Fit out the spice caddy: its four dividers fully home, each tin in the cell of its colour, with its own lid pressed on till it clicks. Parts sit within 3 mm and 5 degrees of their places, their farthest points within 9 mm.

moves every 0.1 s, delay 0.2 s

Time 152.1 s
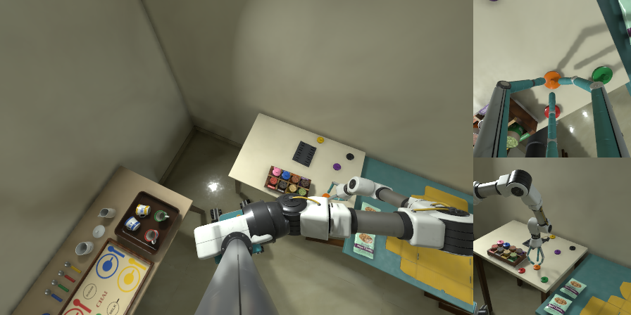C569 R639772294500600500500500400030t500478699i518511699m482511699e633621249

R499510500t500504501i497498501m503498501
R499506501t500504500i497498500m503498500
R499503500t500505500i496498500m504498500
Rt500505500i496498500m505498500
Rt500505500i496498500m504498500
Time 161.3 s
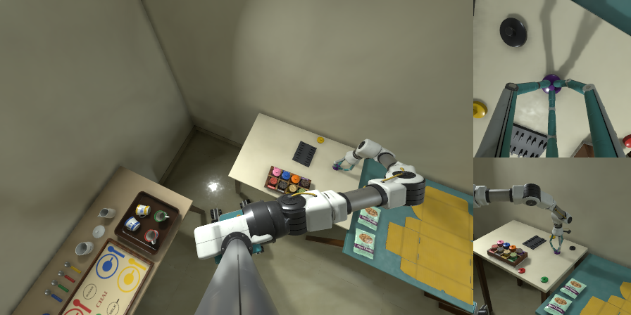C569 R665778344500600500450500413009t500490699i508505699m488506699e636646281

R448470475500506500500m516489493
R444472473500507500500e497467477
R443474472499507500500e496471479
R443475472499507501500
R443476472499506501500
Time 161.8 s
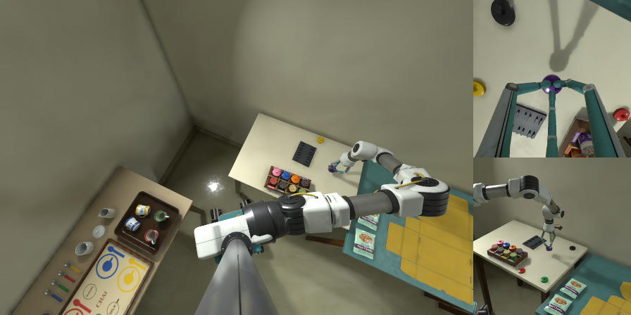C569 R649767336501600500445501417008t500491699i507505699m489507699e635631271

R443477472500506501500
R442477473500507501500
R442477473500507501500
R442478472499507501500e492479492
R444481473499506500500e493483493
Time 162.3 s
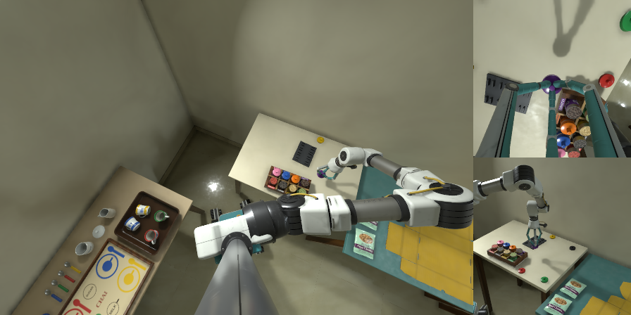C569 R625757325501600500437501422008t500491699i507505699m489507699e632618264

R452488477499505500500
R463496482500504500500
R478500490500503501500
hold
R496500498
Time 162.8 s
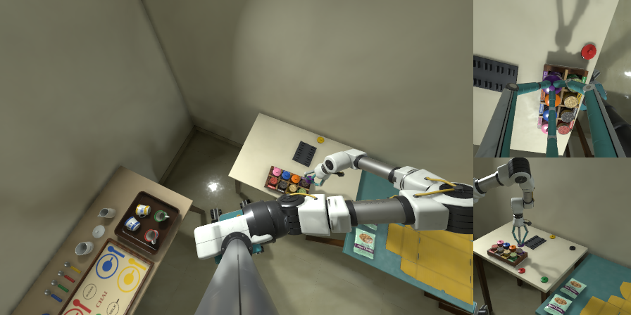C569 R606750315501600500431501428008t500491699i507505699m489507699e629610262

hold
hold
hold
hold
R501507499
R502515499
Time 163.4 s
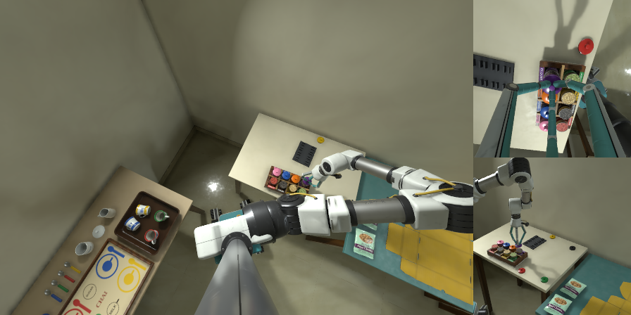C569 R602751313500600500429500429008t500491699i507505699m489507699e629610263

R502523499
R500524500
R499520500
R498515500
R498512499
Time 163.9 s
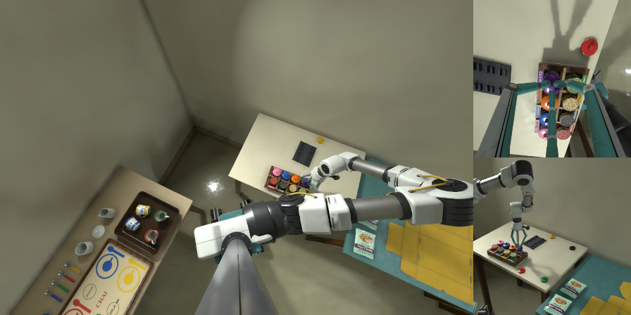C569 R603757313500600500429500429008t500491699i507505699m489507699e631614266

R499512499t500513495i483491493m517489493
R499513499
R499517499i483490493m516490493
R499517499
hold
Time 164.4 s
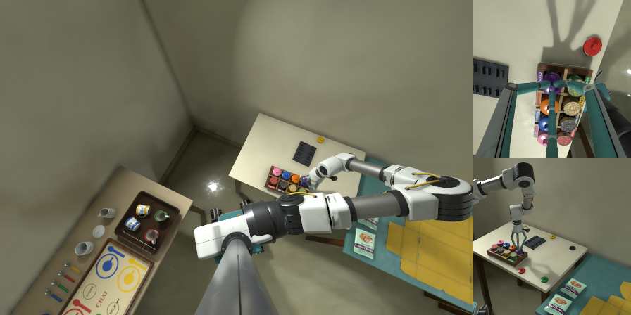C569 R604762314500600500429500429008t500491698i507505698m489507698e633618270

hold
hold
R499511499t500507499i492495498m508495498
R499507499t500500501i500500501m500500501
R499504500t500499500i501500500m499500500
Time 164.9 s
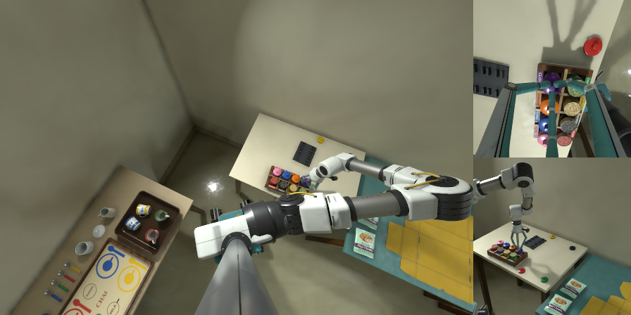C569 R605762315501600501429501429008t500491698i507505698m489507697e634618271

R499502499t500498500i502501500m498501500
R499500499t500497500i502501500m498501500
R499497499t500496501i503501501m497501501
R499492499t500488502i511505502m492504502
R499486501t500486502i512506502m490505502
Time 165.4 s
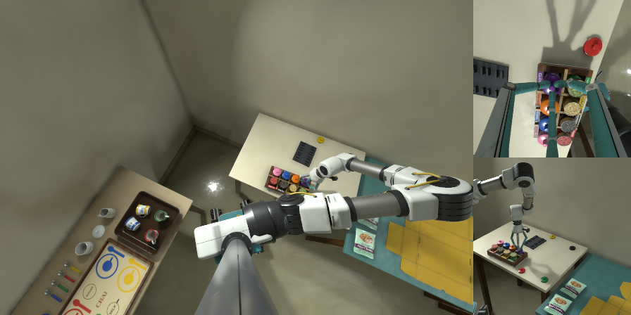C569 R604762314500600500429500429012t500489697i509506697m487508697e633618269

R505482512500503500500t500492501i507504501m494503501
R512482525500506500500t500499500m500500501
R521488542500510500500m502499500
R526496552500513500500
R530503558500515500500
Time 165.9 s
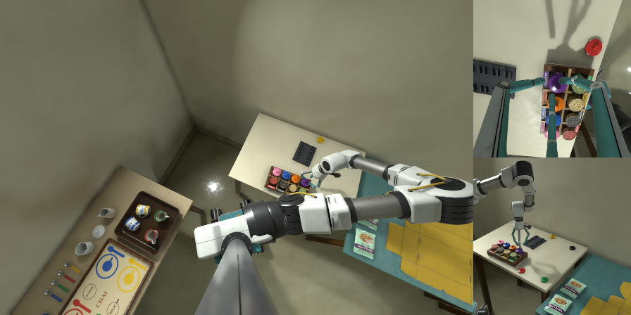C569 R606757318500600500427500432034t500477699i520512699m479512700e631615267

R531507560500515500500
R532509560500515499500
R532510560501515499500
R531510559501515499500
R531510559501515499500
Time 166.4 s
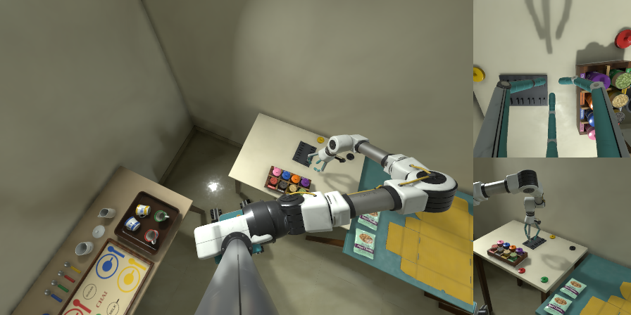C569 R617758340500600499415499447033t500477699i520512699m480511699e634627275

R531509558501515500500
R532509559501515499500
R532509559501514499500
R532510559501514499500
R531511558501515499500e476560547
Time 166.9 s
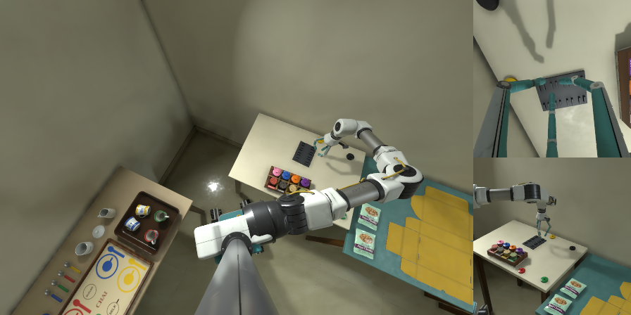C569 R632763368499600499405499469033t500477699i520512699m480511699e634646287

R530513555501514499500e468556554
R524515546500512499500e463544553
R517516534500509498500
R509511519
R504504507501502498500
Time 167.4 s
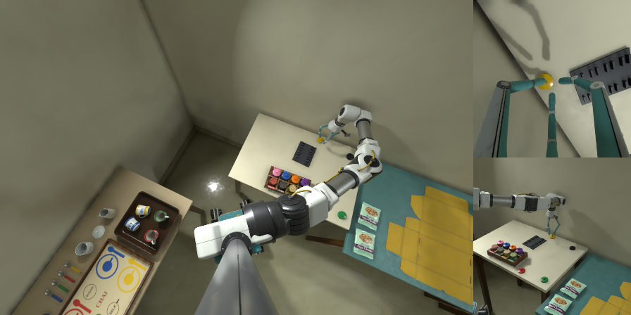C569 R644770391498600499401498488033t500477699i520512699m480511699e624670305

hold
hold
hold
R499505498t500502500i498499500m502499500
R499511497501500499500t500504500i496498500m504498500
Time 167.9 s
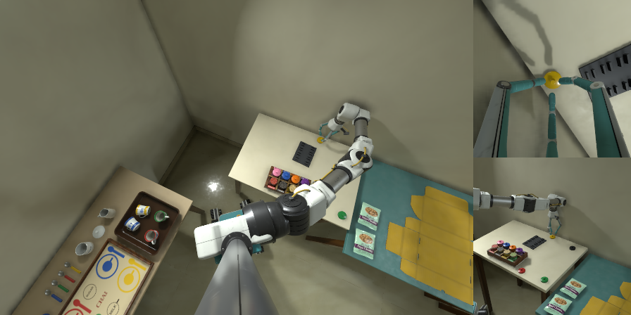C569 R647772394500600499400500491033t500477699i520512699m480511699e619674312

R498515496t500504500i496498500
R498513497t500504500i496498500m504498500
R498509497t500504500i496497500m504498500
R498505498t500504500m504498500
R499502498t500504500i496498500m504498500
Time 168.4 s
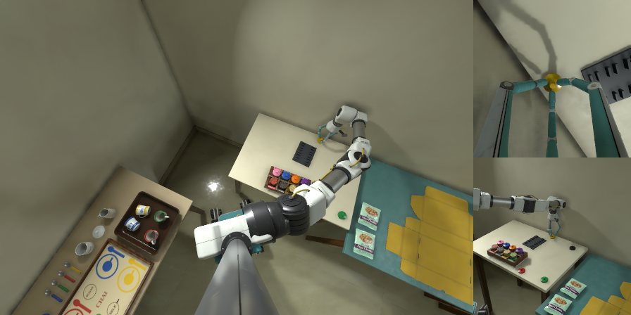C569 R647777394501600500400501491022t500483699i515509699m485509699e619676312

R499500498t500504500i496498500m504498500
R499499498t500504500i496498500m504498500
R498497498t500504500i496498500m504498500
R495488494t500502499i496498499m504498499
R491477487500499500500t500507497i490494496m510494496
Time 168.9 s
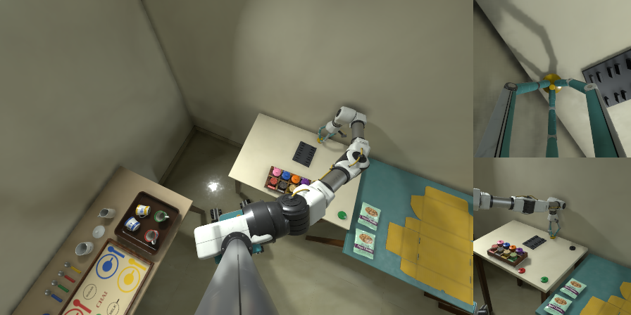C569 R647778394501600500400501491011t500488700i510506700m489506700e618677312

R483468474500496500500t500512495i484490492m516491492
R473467460500494500500t500513495i483490492m517490492
R464471450500492500500
R460476445500491501500
R458480444500490501500
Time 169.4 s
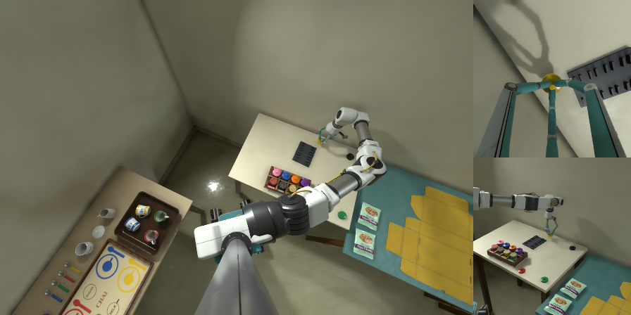C569 R641769386501600500401501486008t500490699i509505699m491505699e626668303

R458483443499491501500
R458485443499491501500
R458485442499491501500
R459485443499491501500
R459485443500491501500
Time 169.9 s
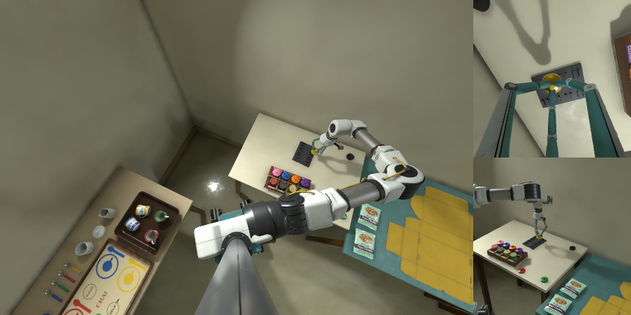C569 R624762363502600501404502473008t500490698i509505699m491505699e634646286

R459486444499491501500e498465477
R459486443499491501500e497467477
R459485444499490501500
R459485444499490501500
R459485443499490501500
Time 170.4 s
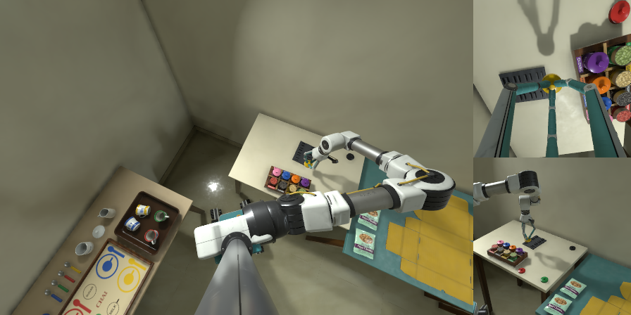C569 R607756340501600501408501461008t500490698i509505699m491505699e634628276

R459486443500491501500
R459487443500491501500
R460490445499491500500
R465495454499492500500
R473502465499494500500
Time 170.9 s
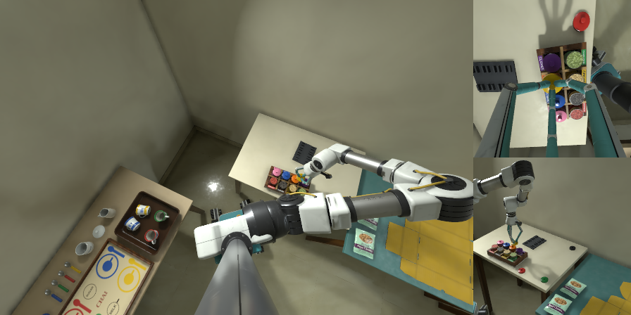C569 R591751316500600501414501448008t500490698i509505699m491505699e631615269

R484504479
hold
hold
hold
hold
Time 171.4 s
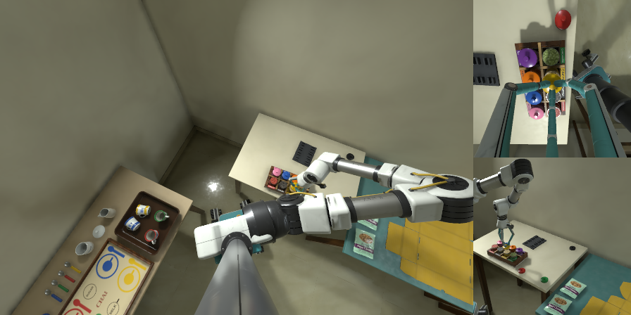C569 R583751305500600501418501443008t500490698i509505699m491505699e630613268

R499507500
R499516500499500500500
R499523499
R498524499
R498520499
R498515499
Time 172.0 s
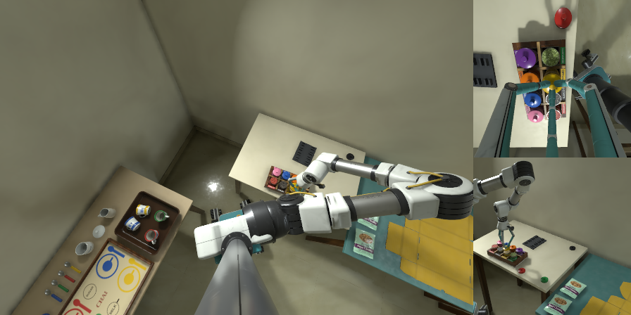C569 R583755305500600500418500443008t500490698i509505699m491505699e632617271

R499512499
R499512499
R499513499
R499516499
R500516499
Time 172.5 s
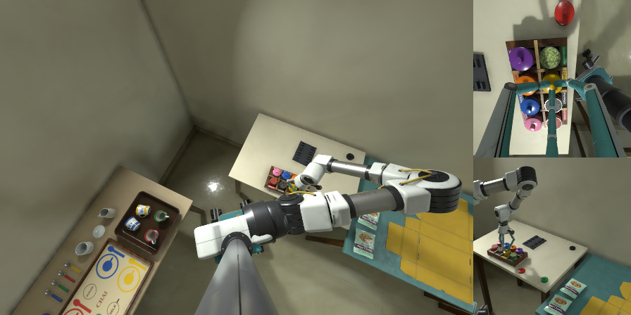C569 R583762305500600499418500443008t500490698i509505699m491505699e634623275

R500516500
hold
hold
R500511499t500509498i488494497m512493497
R500506499t500503499i496498499m504498499
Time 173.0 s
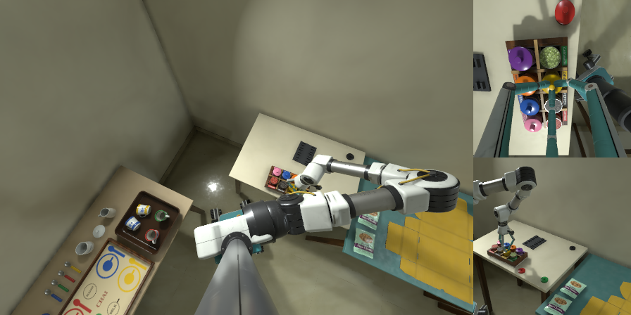C569 R584763306501600500418501443008t500489697i509505697m491505697e635624276

R500504499t500499500i501500500m499500500
R500501500t500498500i501501500m499501500
R500499499t500498501i502501501m498501501
R499496499t500497501i503501501m498501501
R499492499t500495501i504502501m496502501
